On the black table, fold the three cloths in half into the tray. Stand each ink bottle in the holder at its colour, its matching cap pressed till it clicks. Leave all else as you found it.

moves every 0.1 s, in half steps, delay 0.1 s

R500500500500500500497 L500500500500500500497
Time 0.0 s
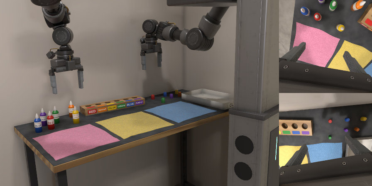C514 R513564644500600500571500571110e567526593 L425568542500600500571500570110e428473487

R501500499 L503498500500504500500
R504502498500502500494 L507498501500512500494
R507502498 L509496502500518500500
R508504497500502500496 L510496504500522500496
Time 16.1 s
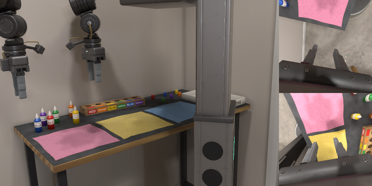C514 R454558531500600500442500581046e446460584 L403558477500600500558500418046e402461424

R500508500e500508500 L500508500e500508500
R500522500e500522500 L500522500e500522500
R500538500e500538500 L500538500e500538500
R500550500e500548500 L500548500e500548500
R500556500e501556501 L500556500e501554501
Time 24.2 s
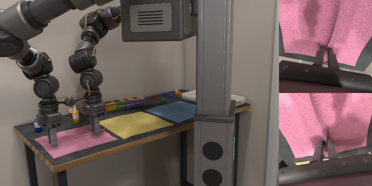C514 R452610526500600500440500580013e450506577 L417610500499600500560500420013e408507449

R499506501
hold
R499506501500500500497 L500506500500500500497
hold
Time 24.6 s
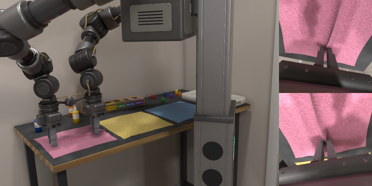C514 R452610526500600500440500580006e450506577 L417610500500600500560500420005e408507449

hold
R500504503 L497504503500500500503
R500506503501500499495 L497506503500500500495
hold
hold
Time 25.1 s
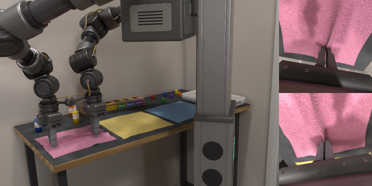C514 R452610526500600500440500580002e450506577 L417610500500600500560500420005e408507450

L497504503
hold
hold
R499504504 L497506503
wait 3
R499500504 L497500503
R499494504 L497494503
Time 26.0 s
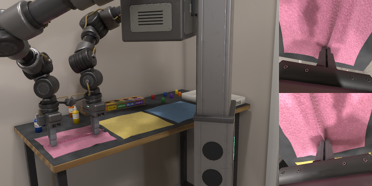C514 R452610526500600500440500580002e450506577 L417610500500600500560500420002e408507450

R499486501 L497486500
R500478500 L499478499
R501472499 L500472500
R501470499 L500470500
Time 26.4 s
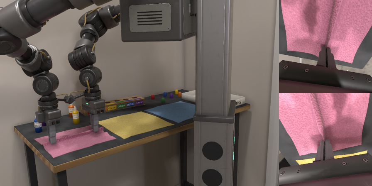C514 R452606527500600500440500580002e449504578 L416606500500600500560500420002e407506449

R499466501 L500466500
R499462501 L499462501
R499460501 L499460501
R500458500 L500458500
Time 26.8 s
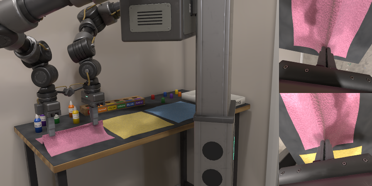C514 R451599527500600500440500580002e448499579 L416599500499600500560500420002e406501448

R501456501e490462502 L500456500
R500456503 L499456501
R499456501 L499456501501500499500
R500456500 L499456501e491466498
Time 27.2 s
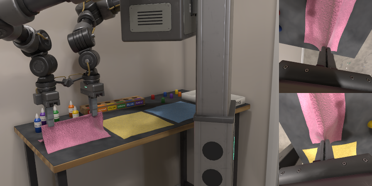C514 R451590527500600500440500580002e446492580 L416590501500600500560501420002e404496447

R500456500 L499456501e490454505
R501458501 L500456500e491446510
R500458503 L500458500e493454507
R499462501 L500462500
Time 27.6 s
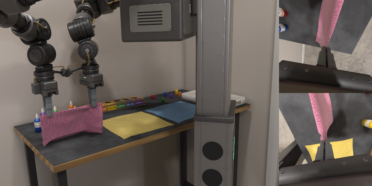C514 R451581527500600500440500580002e445485580 L416581501500600501560501420002e402487447

R499464501 L500464500
R500468500 L497468500
R500472500 L499472501e497472500
R500476500 L500476500e499472507
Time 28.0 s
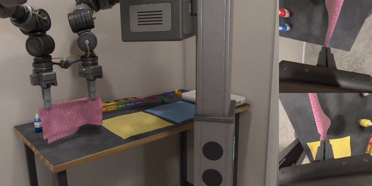C514 R451573527500600500440500580002e445479581 L416573501500600501560501420002e401481447

R499480501 L500480500e499470510
R501486501 L500486500e499474510
R501494501 L500492500
R500496500
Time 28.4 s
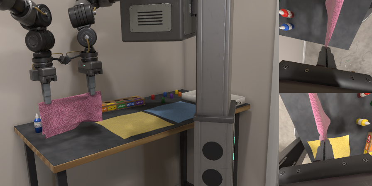C514 R451570527500600500440500580002e444476582 L416570501500600501560500420002e401475448

hold
hold
hold
hold
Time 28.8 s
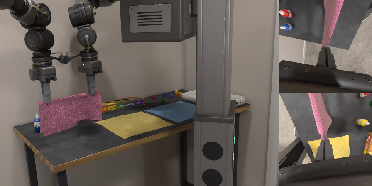C514 R451569527500600500440500580002e444475582 L416569501500600501560501420002e401474448

hold
hold
hold
hold
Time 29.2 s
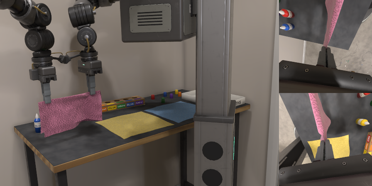C514 R451569527500600500440500580002e444475582 L416569501500600501560500420002e401474448

hold
hold
hold
hold
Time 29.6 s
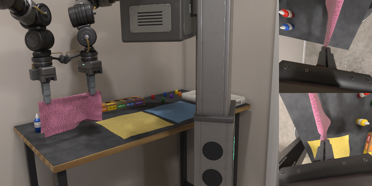C514 R451569527500600500440500580002e444475582 L416569501500600501560500420002e401474448

hold
hold
hold
hold
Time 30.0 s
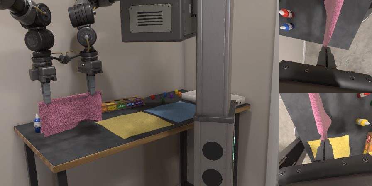C514 R451569527500600500440500580002e444475582 L416569501500600501560500420002e401474448

hold
hold
hold
hold
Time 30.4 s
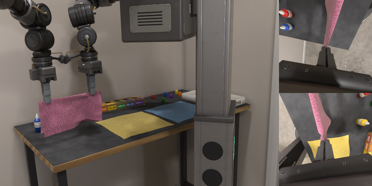C514 R451569527500600500440500580002e444475582 L416569501500600501560500420002e401474448

hold
hold
hold
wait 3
B500500496
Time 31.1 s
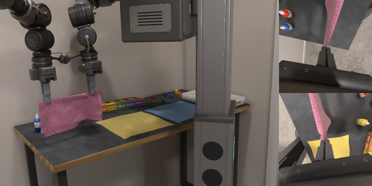C514 R451569527500600500440500580002e444475582 L416569501500600501560500420002e401474448

B500500490
B500500483
B500500477
L500500503 B500500470
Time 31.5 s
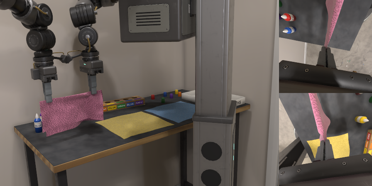C514 R452569530500600500443500582002e447475584 L416569505500600501557501418002e399474452

R501500501500502500500 B500500463
L501500501 B500500458
B500500454
R501500501 B500500447
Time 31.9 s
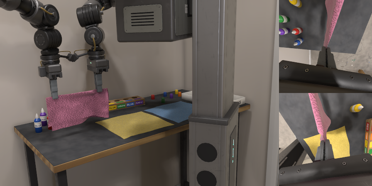C514 R457569539500600500453500589002e457475592 L418570519500600501547500412002e396474466

B500500442
B500500437
B500500432
L501498501 B500500429
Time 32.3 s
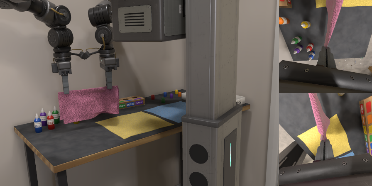C514 R467570552500600500470500595002e476475604 L425570539501600501530500405002e394474490

B500500426
R501498501 B500500423
L500500500 B500500420
L501500501 B500500420
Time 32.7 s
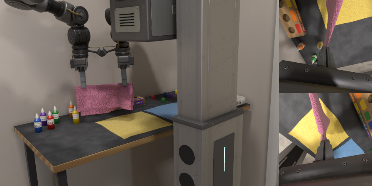C514 R483569566500600500493500600002e503475614 L439569562501600500508500400002e397474522

R501500499 B500500417
B500500416
B500500415
B500500415
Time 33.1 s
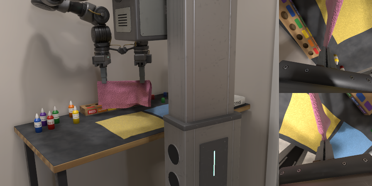C514 R503569575500600500518500598002e534475617 L460570583501600500483500402002e409474554

B500500416
B500500418
B500500419
B500500421
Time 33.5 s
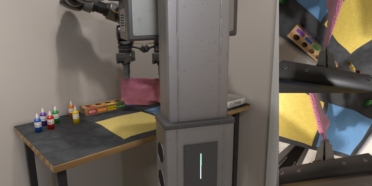C514 R525569580500600500542500591002e566475613 L485570599501600500458500409002e429474583

B500500424
B500500429
B500500433
B500500436
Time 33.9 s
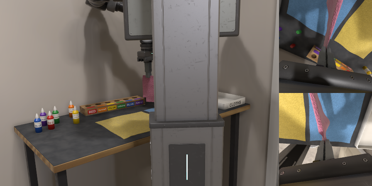C514 R545569579500600500562500579002e593475602 L511570607501600500439500421002e453474605

B500500441
B500500446
B500500451
L497500500 B500500456
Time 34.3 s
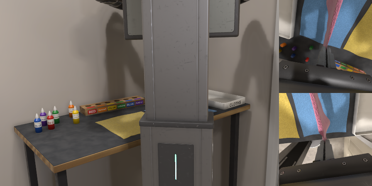C514 R561569576500600500575500566002e612475589 L532570608501600500426500433002e475474618

B500500462
B500500468
B500500475
B500500481
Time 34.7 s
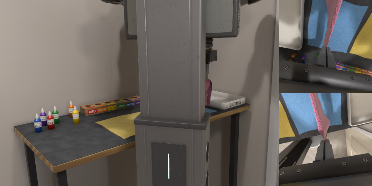C514 R570569572500600500582500558002e623475578 L544570608501600500419500442002e490474624

R497500500 L497500500 B500500488
B500500494
hold
hold
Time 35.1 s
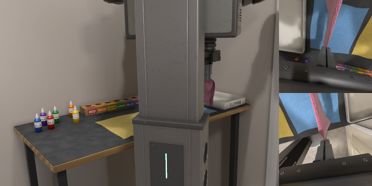C514 R572569571500600500583500555002e627475575 L548570607501600500417500444002e496474625

hold
hold
hold
hold
hold
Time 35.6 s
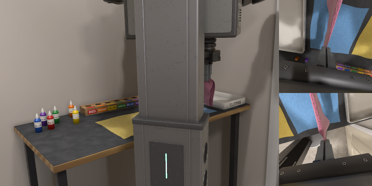C514 R572569571500600500583500555002e626475575 L548570607501600500417500444002e496474625

hold
hold
hold
hold
R502500504 L502500504
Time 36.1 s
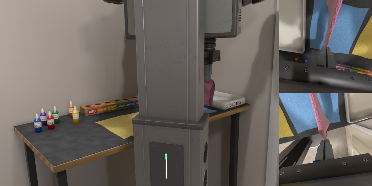C514 R572569571500600500583500555002e626475575 L548570607501600500417500444002e496474625

R505500510501500499500 L505500510501500499500
R509500519 L508500518
R512500525503498497500 L510500525503498497500
R517500532503498497500 L513500531503498497500
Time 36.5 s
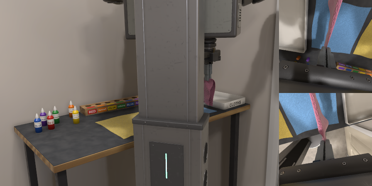C514 R573570574501600501583499555002e627475574 L549570610501600500417501444002e496474625

R519500536501498496500 L517500535504498496500
R522498542503500494500 L520498540504498496500
R525498544505498494500 L522498544504498496500
R529500548505498494500 L525498547505498494500
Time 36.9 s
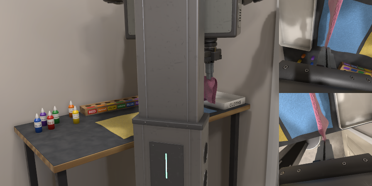C514 R577569581504600502582495556002e628474574 L552570618504600503418505443002e495474625

R532500551505498494500 L528500550505498491500
R533500552505498491500 L532500551505498491500
R536498555505498491500e499486501 L533500552507498493500
R538498554507498493500e500484500 L535498551508498491500
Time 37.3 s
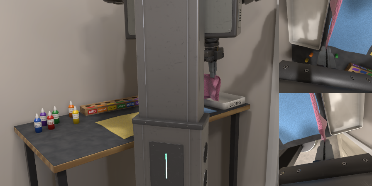C514 R584570592509599506581489558002e629472574 L559570628509599506419511442002e496475625

R540498551508498491500 L539498549508498491500
R542500549508500491500 L542498549508500491500
R546500548508500491500 L543500548508500491500
R546498545508500491500 L544500543508500491500
